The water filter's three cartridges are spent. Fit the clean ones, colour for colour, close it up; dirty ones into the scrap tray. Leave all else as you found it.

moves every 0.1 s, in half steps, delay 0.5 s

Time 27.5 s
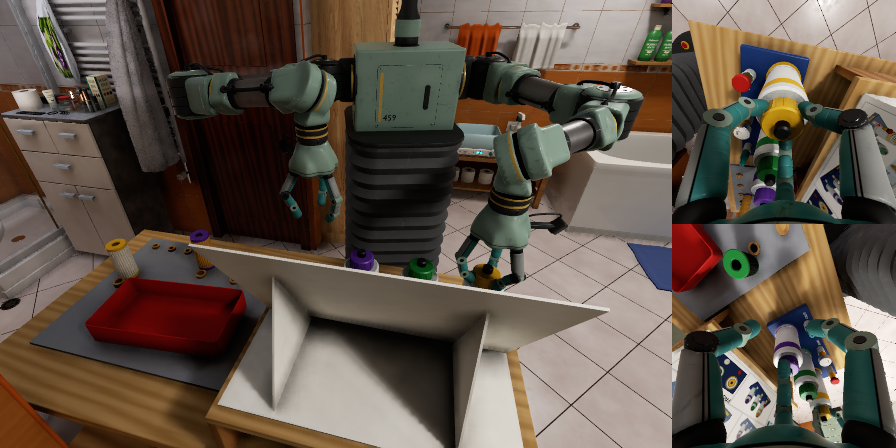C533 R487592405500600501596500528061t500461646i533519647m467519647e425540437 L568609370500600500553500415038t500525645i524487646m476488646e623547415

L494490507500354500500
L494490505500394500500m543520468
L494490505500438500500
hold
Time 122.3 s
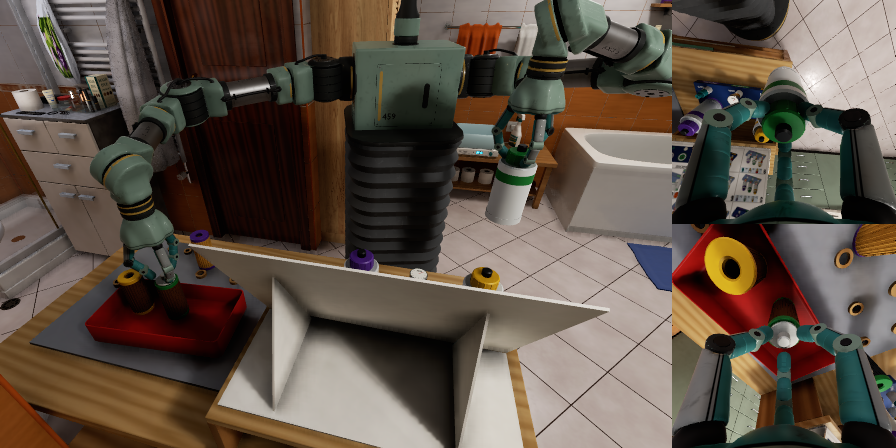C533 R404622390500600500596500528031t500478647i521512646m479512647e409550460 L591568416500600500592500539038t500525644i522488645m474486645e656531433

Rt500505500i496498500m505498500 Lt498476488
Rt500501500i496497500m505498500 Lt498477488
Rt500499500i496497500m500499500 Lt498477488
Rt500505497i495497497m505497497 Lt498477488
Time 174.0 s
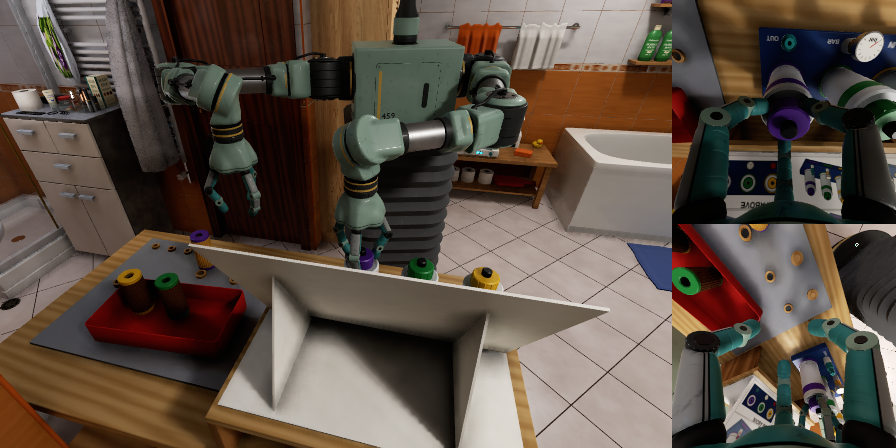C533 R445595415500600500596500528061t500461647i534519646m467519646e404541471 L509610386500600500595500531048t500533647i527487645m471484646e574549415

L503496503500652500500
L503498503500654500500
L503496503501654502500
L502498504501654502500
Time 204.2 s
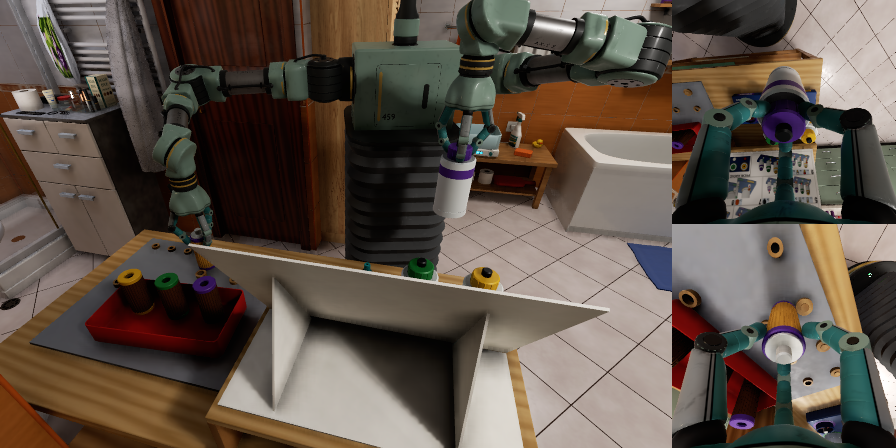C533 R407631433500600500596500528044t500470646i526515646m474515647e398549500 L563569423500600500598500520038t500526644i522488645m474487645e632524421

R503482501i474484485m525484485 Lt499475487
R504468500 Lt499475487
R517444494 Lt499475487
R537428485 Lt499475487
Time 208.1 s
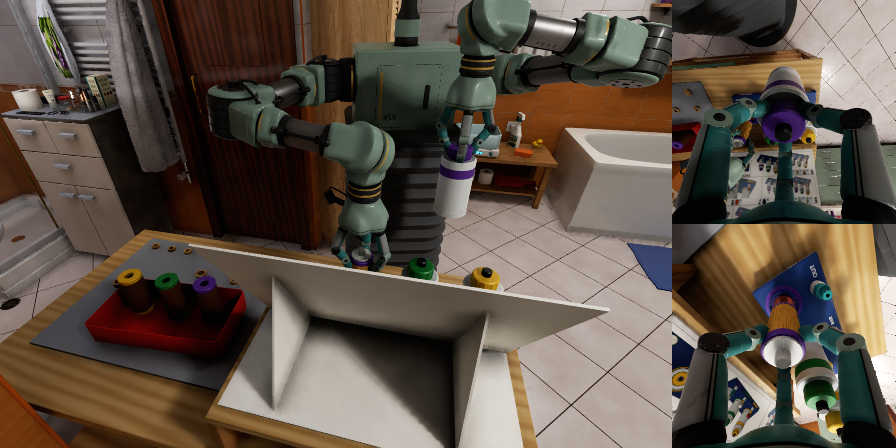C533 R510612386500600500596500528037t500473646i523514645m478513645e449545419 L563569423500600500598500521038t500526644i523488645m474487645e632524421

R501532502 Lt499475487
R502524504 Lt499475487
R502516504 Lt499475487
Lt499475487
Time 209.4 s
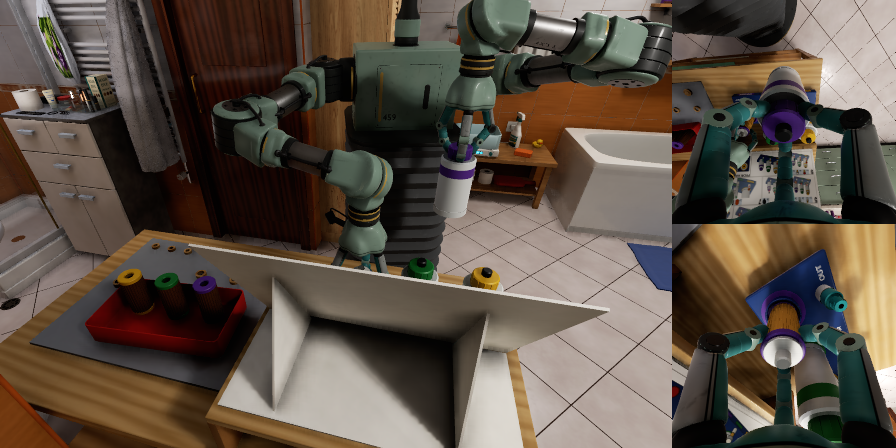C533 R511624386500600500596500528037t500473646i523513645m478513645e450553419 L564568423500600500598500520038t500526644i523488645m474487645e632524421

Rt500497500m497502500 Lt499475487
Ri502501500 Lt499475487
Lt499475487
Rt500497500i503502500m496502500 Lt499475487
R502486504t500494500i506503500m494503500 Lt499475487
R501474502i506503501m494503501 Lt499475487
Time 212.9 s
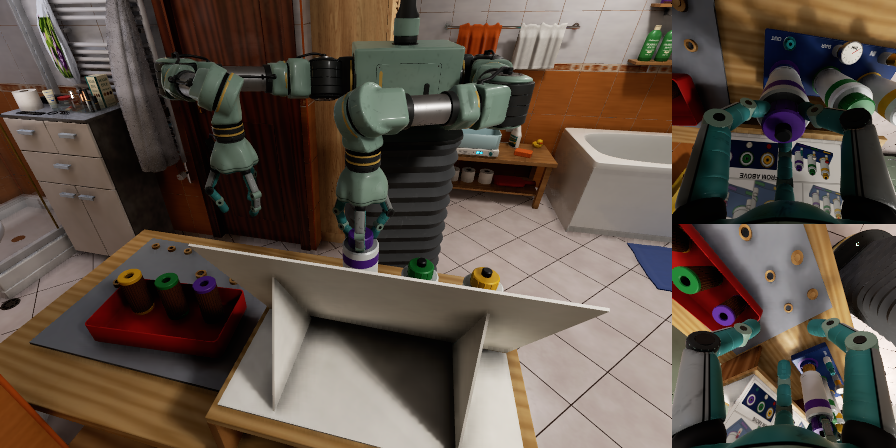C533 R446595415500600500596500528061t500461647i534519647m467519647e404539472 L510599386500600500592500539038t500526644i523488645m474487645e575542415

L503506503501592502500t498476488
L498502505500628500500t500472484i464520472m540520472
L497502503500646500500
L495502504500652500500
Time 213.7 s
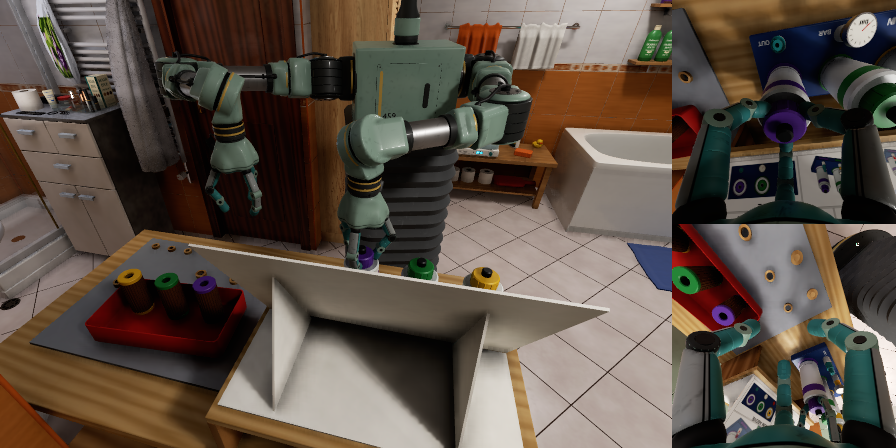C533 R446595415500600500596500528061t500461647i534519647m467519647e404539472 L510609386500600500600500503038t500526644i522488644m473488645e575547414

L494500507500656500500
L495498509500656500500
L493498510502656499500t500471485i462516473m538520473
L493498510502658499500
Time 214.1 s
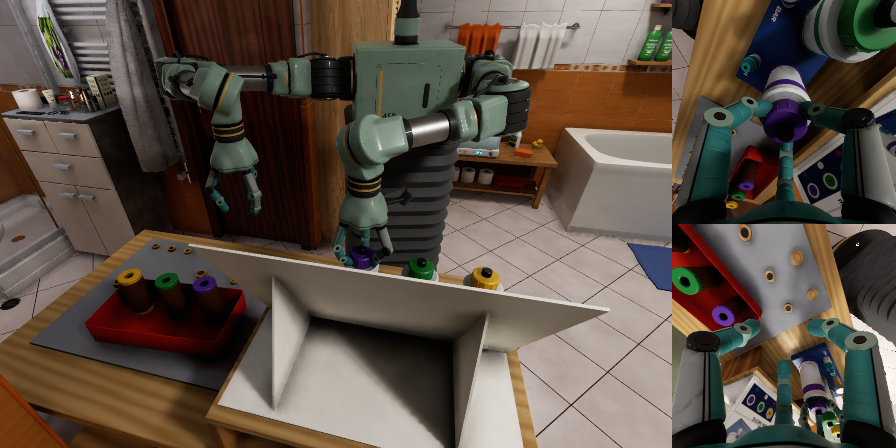C533 R446595415500600500596500528061t500461647i534519647m467519647e404539472 L511609386500600500571500429038t500527644i523490644m474489644e575543414

L494498511503658501500
L494498511503656501500
L495498513503656501500
L497498512500656500500
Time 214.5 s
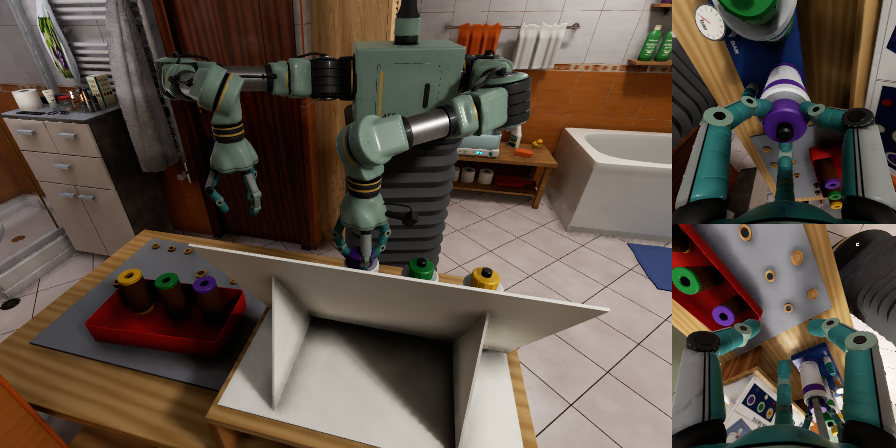C533 R446595415500600500596500528061t500461647i534519647m467519647e404539472 L511610386500600500495500400038t500527643i523490644m475488644e574540415

L497498512500656500500i461516472m538522472e492504501
L498496514500656500500e492500501
L499496513502656499500
L499496513502656499500
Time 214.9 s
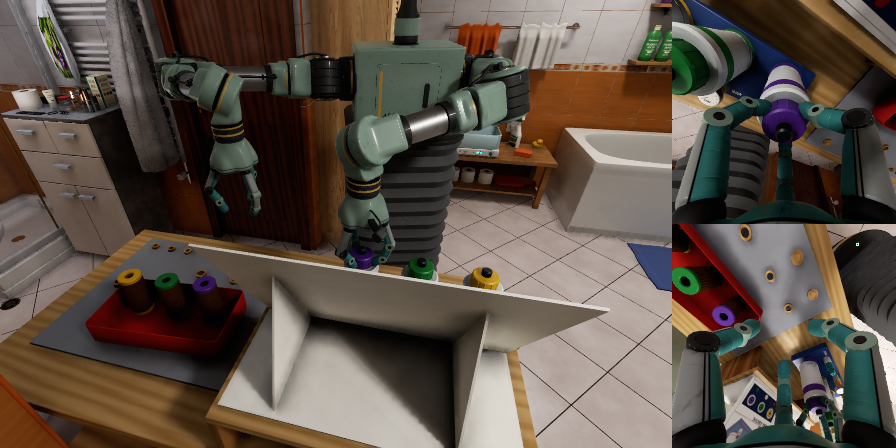C533 R445595415500600500596500528061t500461647i534519647m467519647e404539472 L510610385500600500422500437038t500526643i523490644m475487644e573538415

L501498513502656499500t500479490i469514481m531518481
L500498511503656501500t500493498i488505496m512507496
L502496510502648499500t500501500i501500500m501500500
R503496503 L502496510502608499500t500502500i502500500m499499500
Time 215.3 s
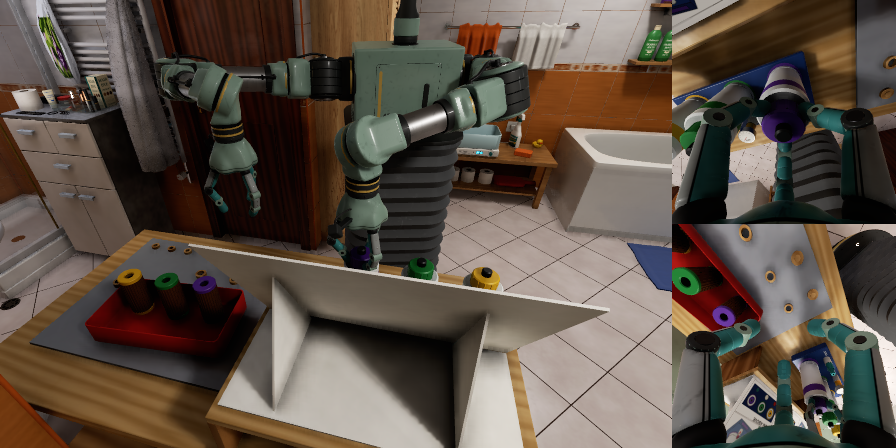C533 R445595415500600500596500528061t500461647i534519647m467519647e403539472 L510610385500600499401501516037t500526643i523489644m474487644e573537415

L503498507500564500500t500503500i503500500m499499500
Lt500504500i502500500m499499500
Lt500502500
hold
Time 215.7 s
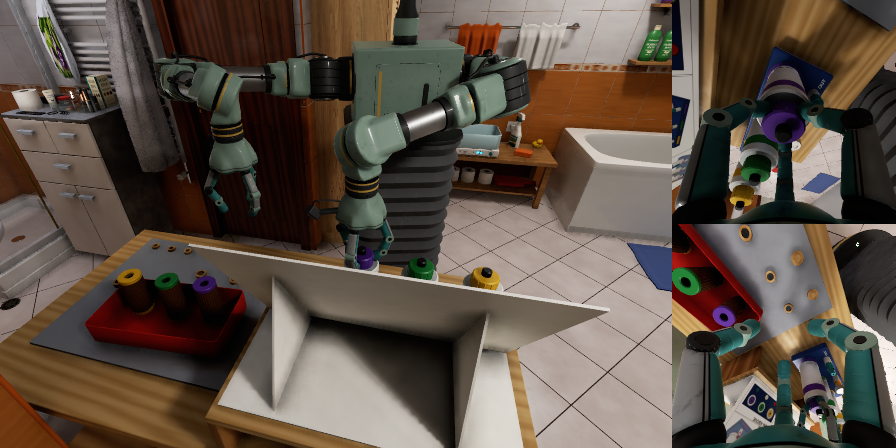C533 R445595415500600500596500528061t500461647i534519647m467519647e404539472 L510610386500600499446501584038t500526643i523488644m473487645e573535416

Lm500499499
hold
hold
hold
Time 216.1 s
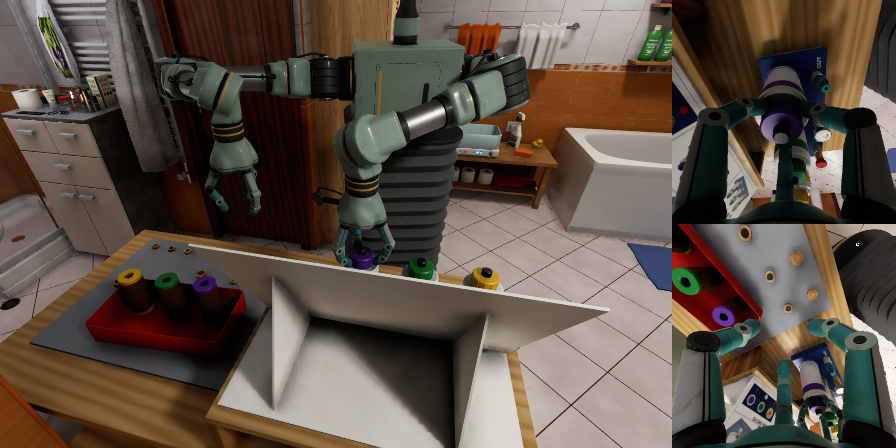C533 R445595415500600500596500528061t500461647i534519647m467519647e404539472 L510610387500600499490501599045t500529644i526486645m471485645e573534416

L503496503
hold
Lt500501501i503498500m500500501
Lt500504502i504497501m499499502
Lt500505502i504496501m498498501
Lt500505502i503497501m498498501
hold
L503498503500476500500
L503496503500430500500t500501500
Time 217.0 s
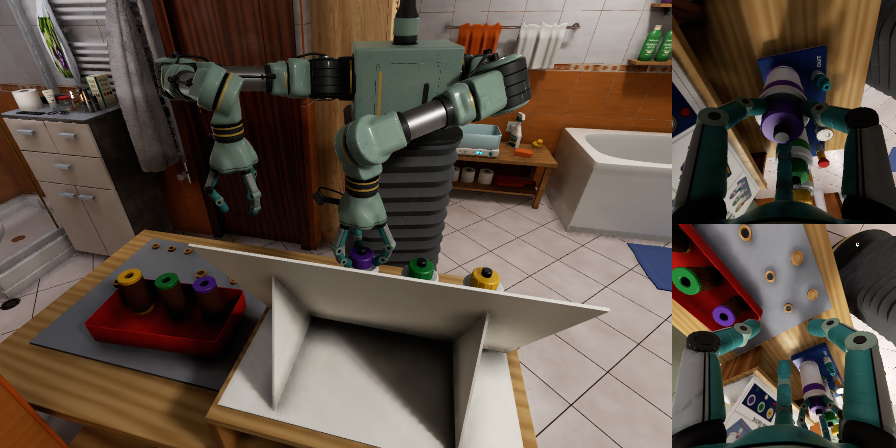C533 R445595415500600500596500528061t500461647i534519647m467519647e404539472 L510610386500600499491501600047t500530644i527486645m470484645e573534416

L503496503500388500500
L502494504500362500500
L502496504500352500500
L502496504500348500500
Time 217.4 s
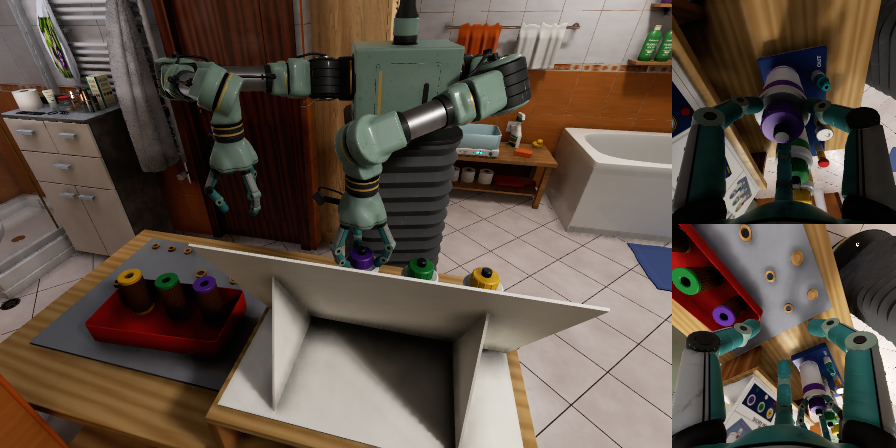C533 R445595415500600500596500528061t500461647i534519647m467519647e404539472 L510610386500600499491501600056t500536646i531483646m468482646e573534416

L503496503500348500500e497516499
L503496503498348501500
L503496503498346501500
L502498504500346500500
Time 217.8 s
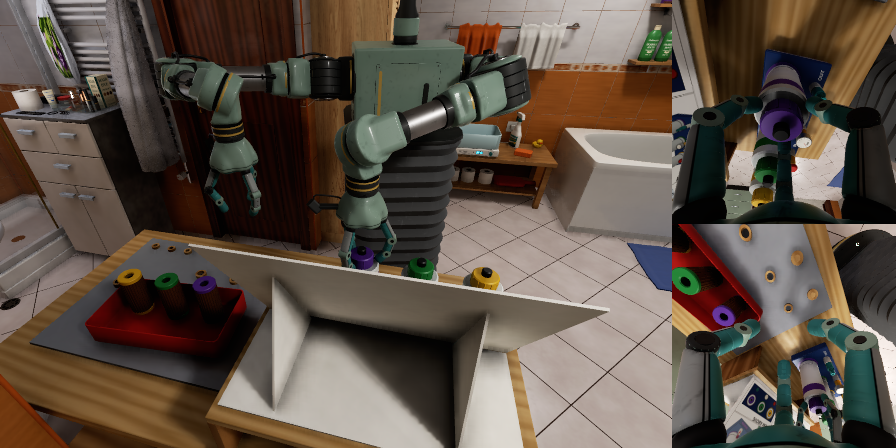C533 R445595415500600500596500528061t500461647i534519647m467519647e404539472 L510609386500600500446500584057t500536646i531482646m468482646e573535416

L502498504500346500500
L502498504500346500500
L502498504499346498500e494522501
L503498501499346498500
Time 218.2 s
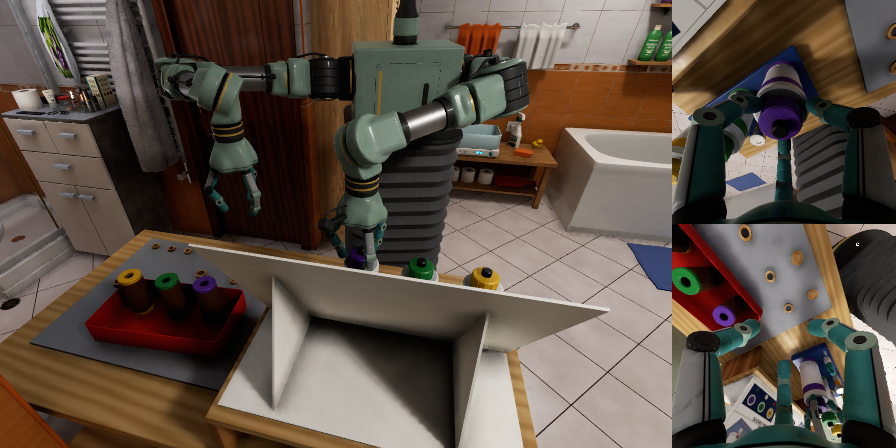C533 R445595415500600500596500528061t500461647i534519647m467519647e404539472 L510609386500600500402500518057t500537646i531482646m468482646e573536415

L503498501500346500500
L503496503500348500500
L503496503500348500500
L502496504500348500500
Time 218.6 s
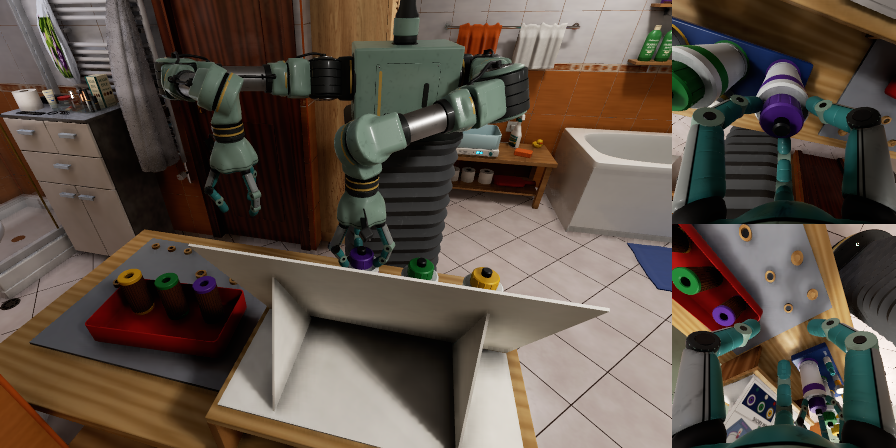C533 R445595415500600500596500528061t500461647i534519647m467519647e404539472 L510609387500600500421500439057t500537646i531482646m468482646e573538415

L502498504499346498500
L502498504499346498500
L502498504499346498500
L503496501498346501500
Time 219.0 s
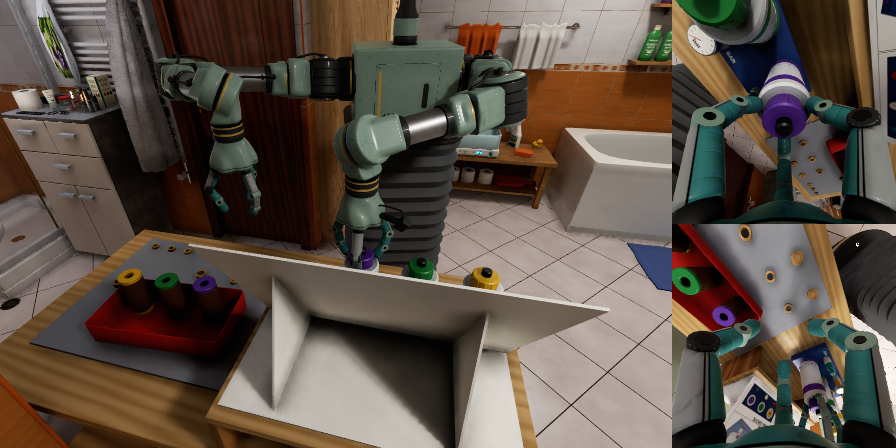C533 R445595415500600500596500528061t500461647i534519647m467519647e404539472 L510609386500600501493501400057t500537646i531482646m468482646e574541415

L503498501498346501500t500492500i496502500m504502500
Re502500495 L503498503500346500500t500490500e498530501
L503498503500372500500t500496500m504502500
L501496506500416500500t500502500i497502501m504502501
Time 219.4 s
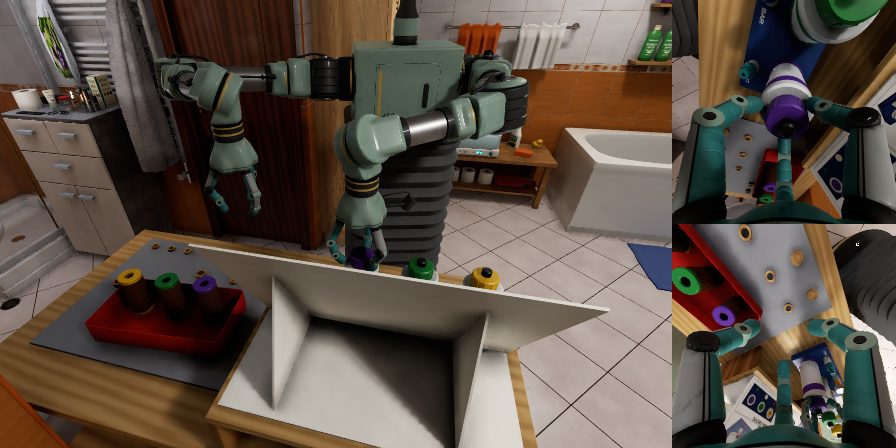C533 R445595415500600500596500528061t500461647i534519647m467519647e404539472 L510609386500600501569500428057t500537646i531482646m468482646e574543415

Li497502500m504502500
L500496504i496502500m504502500
L502498504500520500500t500491498i492504497m509505497
L503498503500568500500t500476491i475514487m527515486
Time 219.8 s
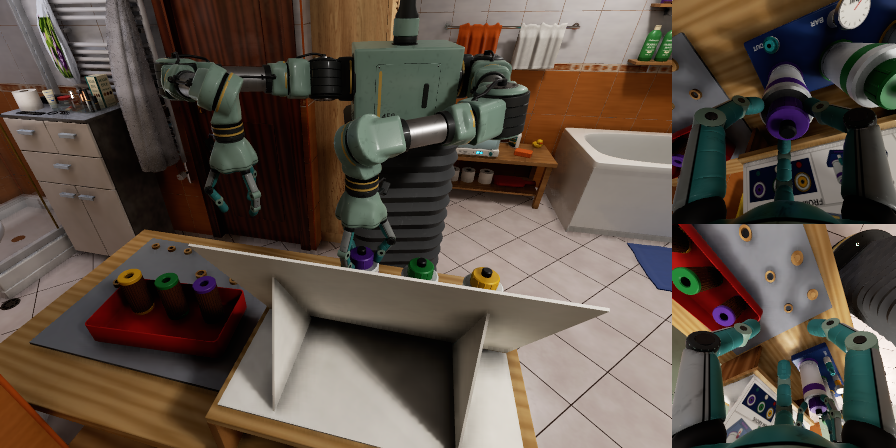C533 R445595415500600500596500528061t500461647i534519647m467519647e404539472 L510609386500600500600500503051t500532647i529483646m471483646e575546414

L503498503501612502500t500465482i464521473m540522471
L502496504501638502500t500464480i463521471m543524466
L501496502501648502500m542524467
L499496503500652500500
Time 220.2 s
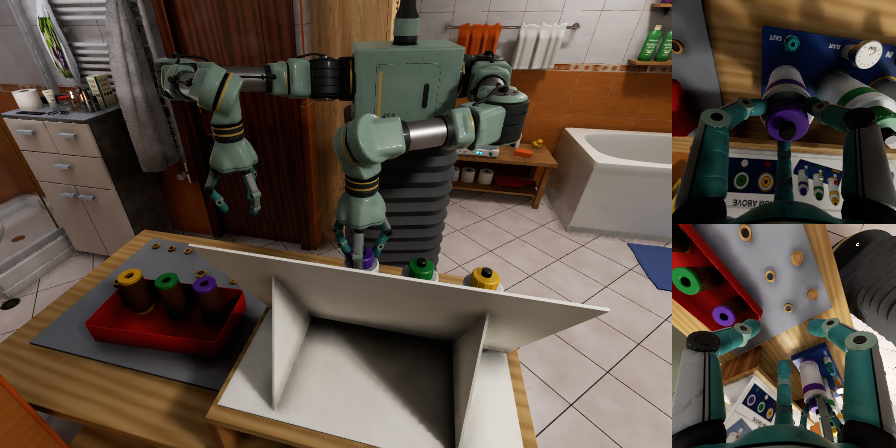C533 R445595415500600500596500528061t500461647i534519647m467519647e404539472 L509609386500600500592500538047t500534647i526486646m473485647e575548414

L499496503500654500500i463519472m540525468
L499494503501654502500i462518471
L496494502501656502500
L496496502501656502500
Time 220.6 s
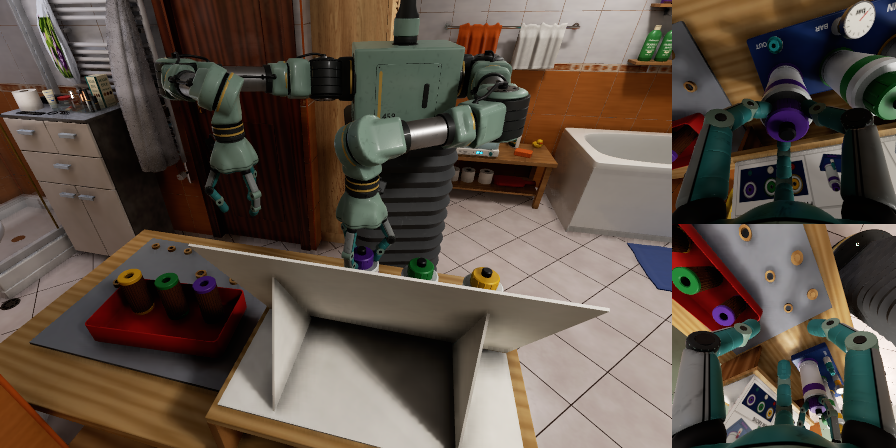C533 R446595415500600500596500528061t500461647i534519647m467519647e404539472 L510610386500600501600500493038t500529645i521489644m476485646e575546414

L495496502501656502500
L494494505501656502500
L494494505501654502500
L494494505501654502500i460517470m538527468
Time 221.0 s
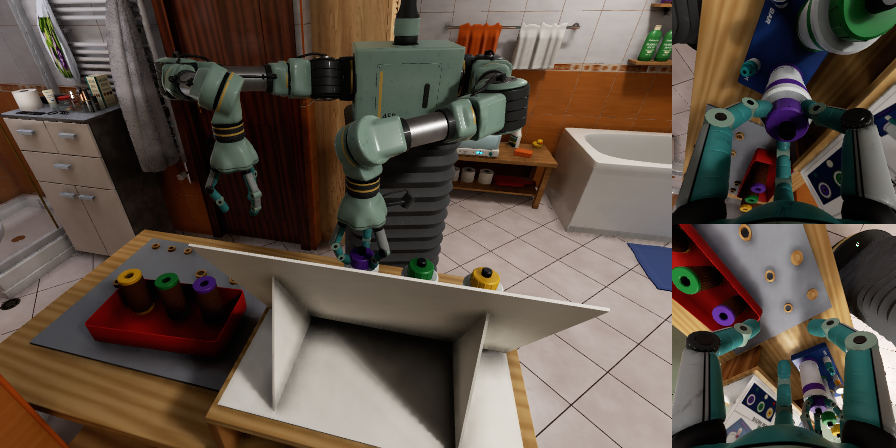C533 R446595415500600500596500528061t500461647i534519647m467519647e404539472 L510610386501600501562500422038t500529645i522490644m477485646e574543415

L493494508501656502500
L493494508501656502500
L493494510501656502500
L494494511501656502500
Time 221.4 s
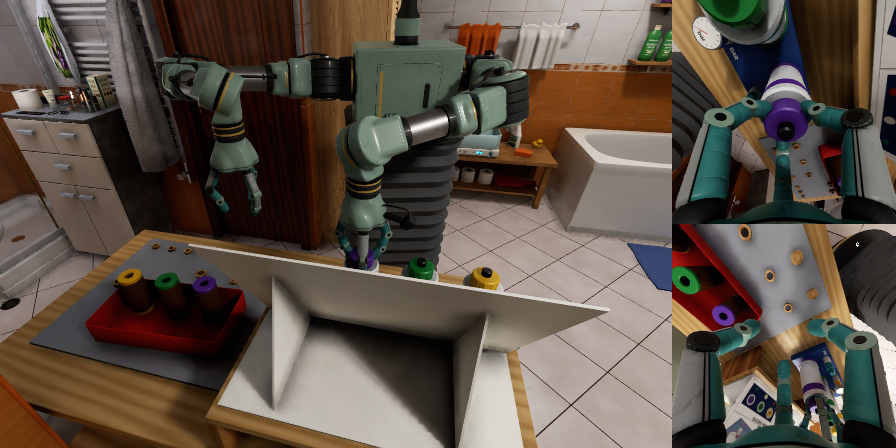C533 R446595415500600500596500528061t500461647i534519647m467519647e404539472 L511610386501600500484501401038t500528645i522489644m477484646e573540415

L494494511501656502500
L494494511501656502500
L497494512503654501500t500468482i460518470m538529468
L497494512502654499500
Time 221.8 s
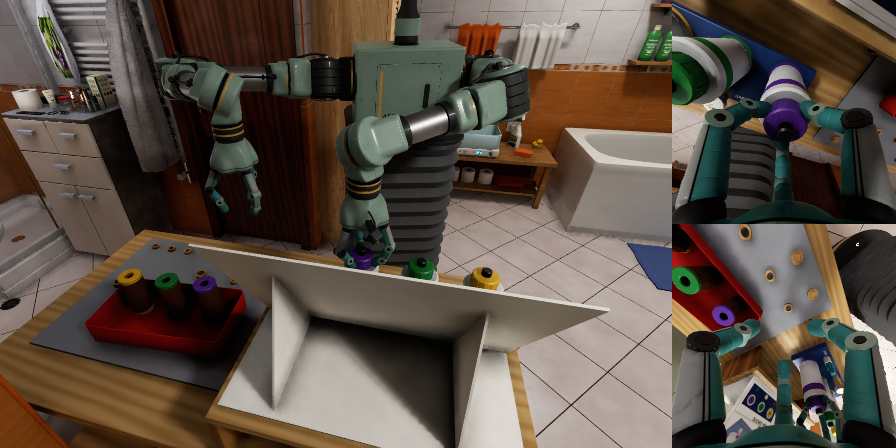C533 R446595415500600500596500528061t500461647i534519647m467519647e404539472 L511610385501600500416501446038t500528645i522488644m477484646e573538415

L499494512502654499500t500483493i477510488m523517488
L499494513502656499500t500499500i500501500m501500500
L501496513503630501500t500502500i502500500m500499500
L502496510501586502500t500503500i503500500m500499499
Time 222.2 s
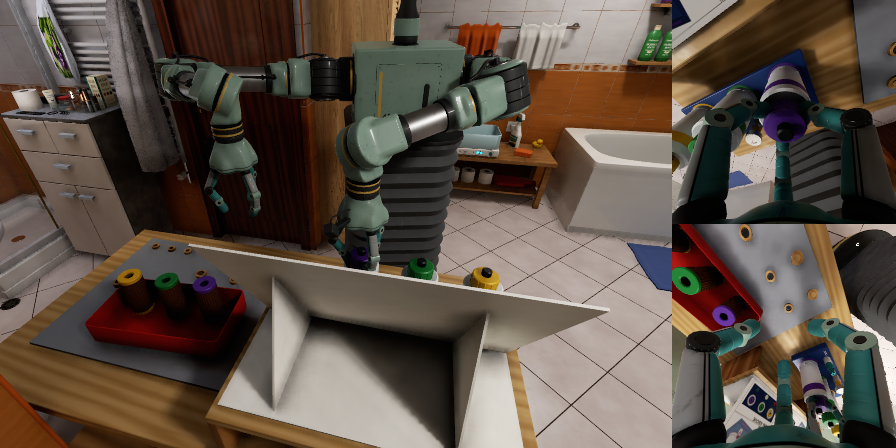C533 R445595415500600500596500528061t500461647i534519647m467519647e404539472 L510610385500600499404501527038t500527645i521488644m476484646e573536416

Lt500504500i503500500m499500499
Lt500505500i506498500m498499499
L503498501500480500500t500505501i508497501m497499500e496514500
L503498501500432500500t500504501m497499500
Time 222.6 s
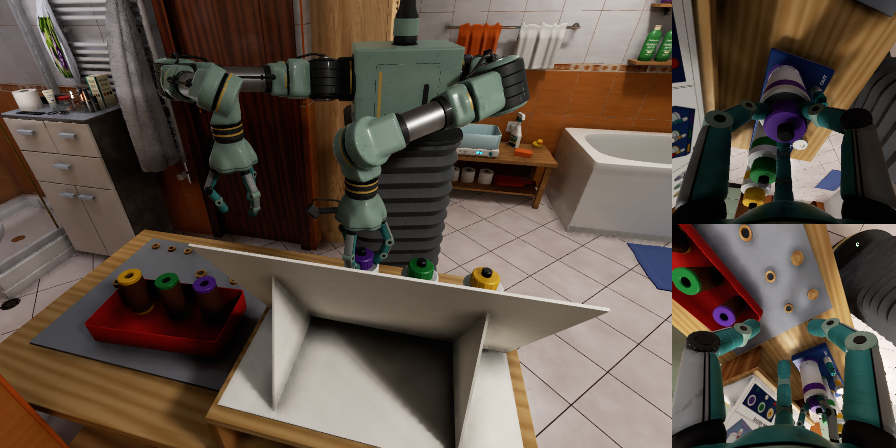C533 R445595415500600500596500528061t500461647i534519647m467519647e404539472 L510610385501600499455501589040t500528645i521486645m474484646e572534416

L503498501500388500500t500503501
L503496503500362500500t500502501
L503496503500352500500
L503496503500348500500
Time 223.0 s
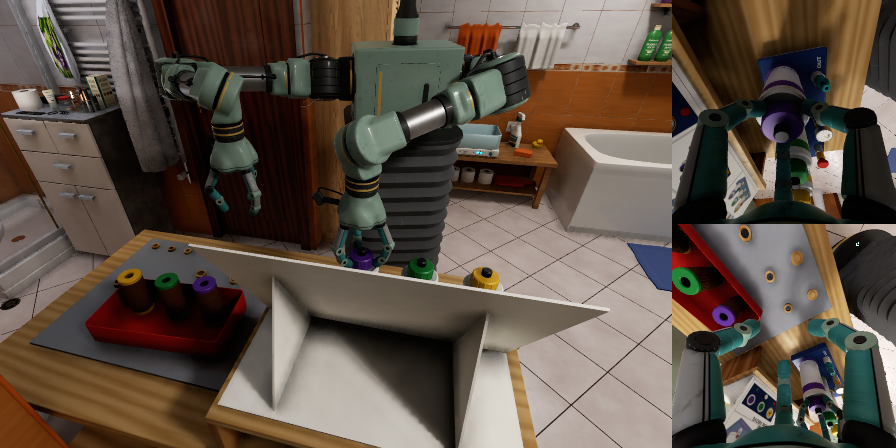C533 R446594415500600500596500528061t500461647i534519647m467519647e404539472 L510610387500600499491501600048t500532645i525484645m471482646e572534416

L502498504500348500500
L502498504500346500500
L502498504500346500500
L503498503499346498500i500500501
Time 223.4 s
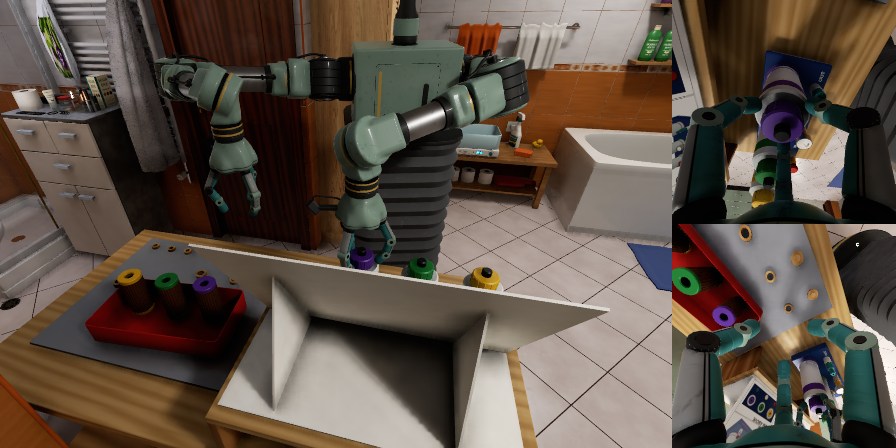C533 R445595415500600500596500528061t500461647i534519647m467519647e404539472 L509610386500600500446500584057t500536646i532482646m468481646e572536416

L503498503499346498500e498518501
L503498503499348498500
L502496504498348501500
L502496504498346501500
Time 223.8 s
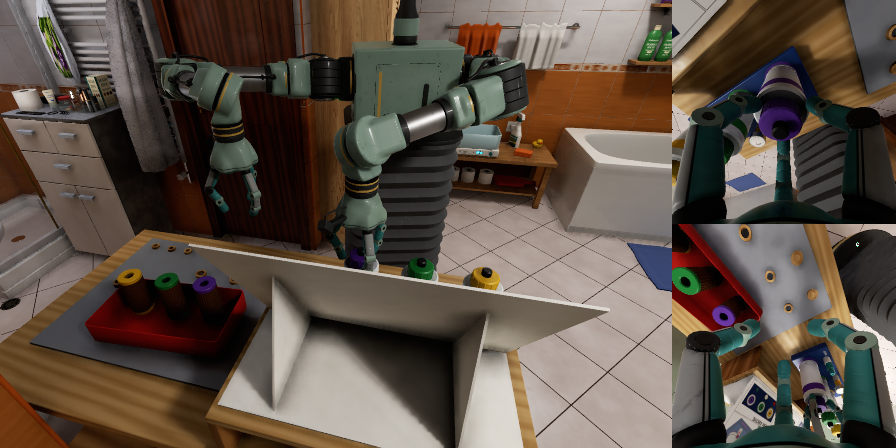C533 R445595415500600500596500528061t500461647i534519647m467519647e404539472 L510610386500600500402500518058t500537647i532482646m468481646e572537416

L502496505500346500500
L503498503500346500500
L503498503500346500500
L503498503499346498500
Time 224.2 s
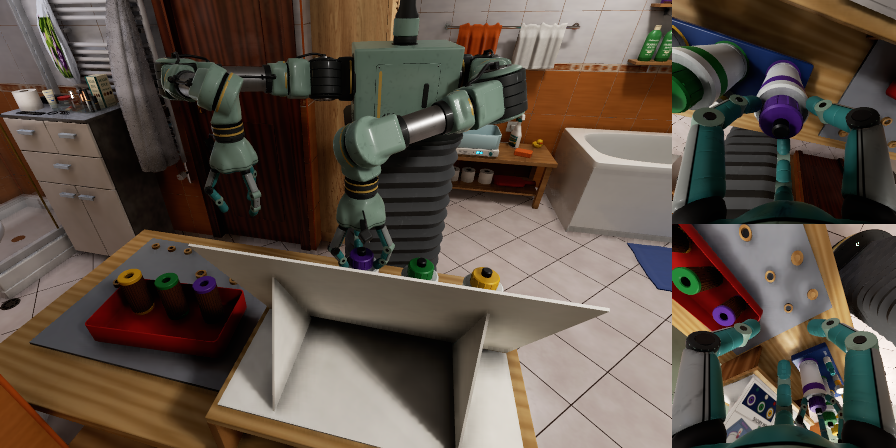C533 R445595415500600500596500528061t500461647i534519647m467519647e404539472 L510610386501600501421501439058t500537647i532481647m468481646e573538415

L503496503500346500500e497524499
L503498503500346500500
L503498503500346500500
L502498504500348500500
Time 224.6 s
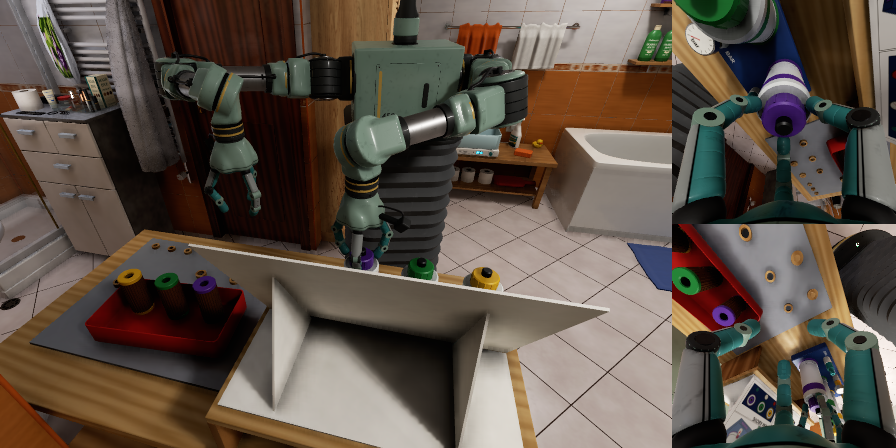C533 R445595415500600500596500528061t500461647i534519647m467519647e404539472 L509610386500600501493501400058t500537647i532481647m468481646e574540415

L502498504499348498500t500495500i495503500m506504501
L502496504499346498500m509506501
L502496504500372500500t500495500i495503500m505503500
L503498503500416500500t500499500i495503500m500501500
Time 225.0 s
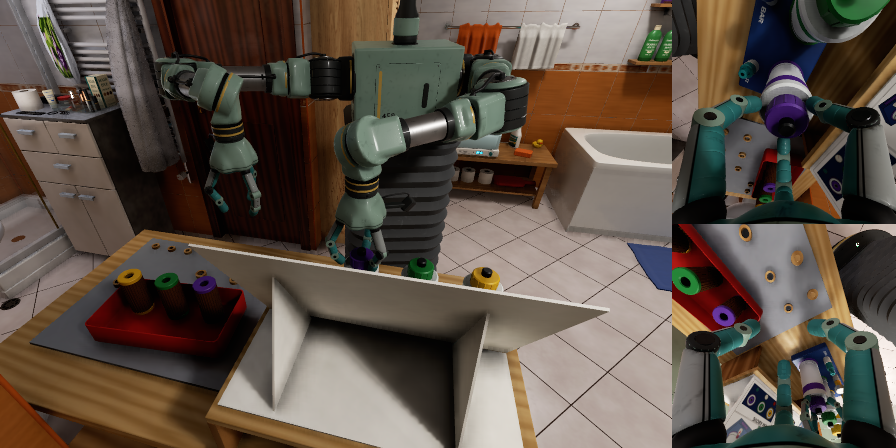C533 R445595415500600500596500528061t500461647i534519647m467519647e404539472 L510610386500600501569501428058t500537647i532481647m468481646e574543415

L503498503t500492498i491505497m509506496
L503498503500484500500t500478491i474515486m527517486
Lt500466482i462522472m541524471
Lt500464479i462522469m543526466
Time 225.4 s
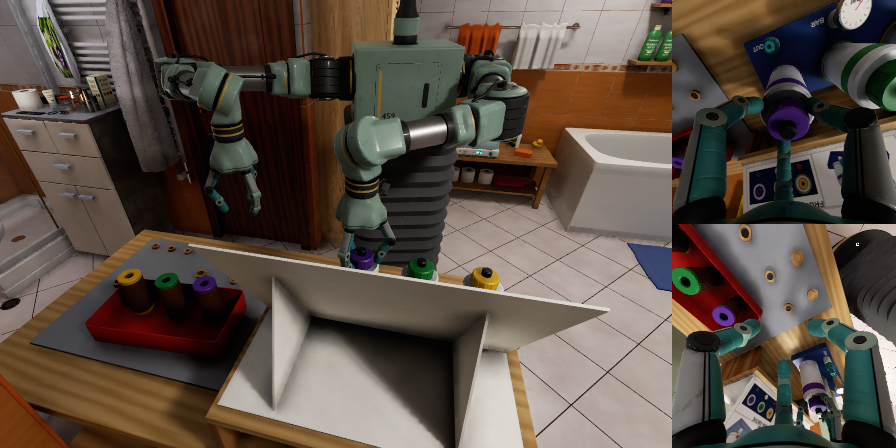C533 R445595415500600500596500528061t500461647i534519647m467519647e404539472 L509610386500600500600500503051t500534647i529483647m471483647e574546414

Lt500465481i463520471m542526467
L502494504500526500500t500466481
L502494504500570500500m541526467
L502494504500612500500i463519472m541526468
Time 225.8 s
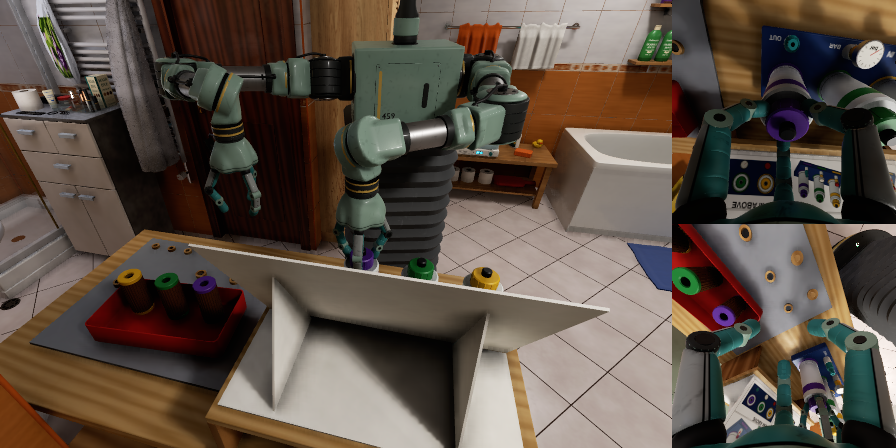C533 R445595415500600500596500528061t500461647i534519647m467519647e404539472 L510610386500600500592500538040t500530646i522488645m475485646e575548414

L502496504501638502500
L501496502501648502500
L501496502501652502500
L498496501500654500500
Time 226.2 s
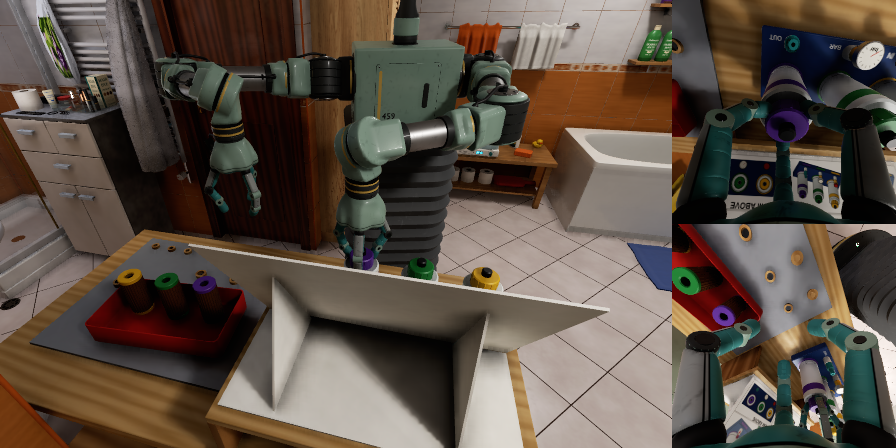C533 R445595415500600500596500528061t500461647i534519647m467519647e404539472 L510610386500600500593500537038t500528645i521489645m476485646e575548414

L498496501500656500500
L496496502500656500500
L496496502501656502500t500467482i462517472m539527469
L495496502501656502500e491494504
